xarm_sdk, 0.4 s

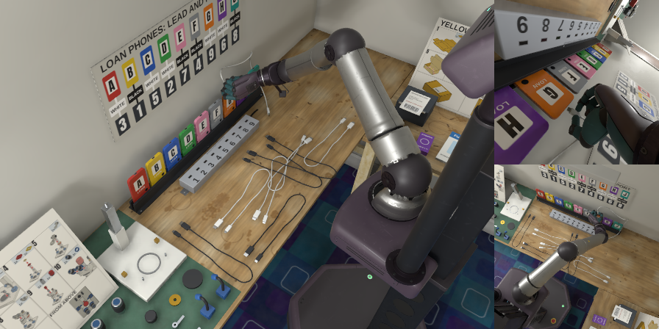R 767 -67 171, 97 12 -21, -18 95 -26, 1, tips 18 35 106, 18 58 108, 6 45 63, -10 43 56, -22 42 51. Base. Camera -126 756 1168, 45 -47 -76, -72 -69 0
arm.set_servo_cartesian([766.8, -67.2, 170.9, -128.5, 70.8, -119.6])
arm.set_gripper_position(13)
arm.move_thumb(17.6, 35.0, 106.4)
arm.move_index(18.4, 57.5, 108.0)
arm.move_middle(6.5, 45.3, 63.2)
arm.move_ring(-10.0, 43.4, 55.6)
arm.move_little(-22.1, 42.1, 50.5)
base.move(0.0, 0.0, 0.0)

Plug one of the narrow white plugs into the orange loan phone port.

arm.set_servo_cartesian([766.6, -67.8, 165.4, -128.7, 70.7, -119.7])
arm.set_gripper_position(0)
arm.move_thumb(19.5, 52.5, 96.1)
arm.move_index(22.4, 40.0, 96.2)
arm.move_middle(6.5, 44.4, 63.3)
arm.move_ring(-10.2, 43.2, 55.9)
arm.move_little(-21.5, 41.7, 50.9)
base.move(0.0, -0.1, 0.0)
